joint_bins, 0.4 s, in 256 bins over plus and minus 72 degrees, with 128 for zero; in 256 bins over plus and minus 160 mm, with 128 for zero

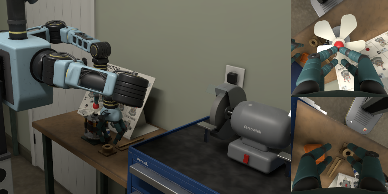R joints 83 77 -105 143 71 -78 -48, 292 -232 92, 0 0 -100, -45 89 0, 37, tips 19 -27 131, 19 27 131, -19 27 131, -19 -27 131. L joints 99 7 -98 98 99 -83 -30, 371 -55 184, 0 1 -100, 49 87 1, 2, tips 18 7 128, 19 -11 130, -19 -11 131, -19 11 131. Torso joints 732. Base. Camera -509 -1252 705, 66 68 -32, 73 -68 3

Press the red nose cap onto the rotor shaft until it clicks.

128 128 128 129 128 128 129 86 128 128 128 128 128 128 128 128 128 128 128 128 130 129 131 129 130 125 128 0 128 119 123 128 143 120 128 142 121 128 113 120 128 128 128 128
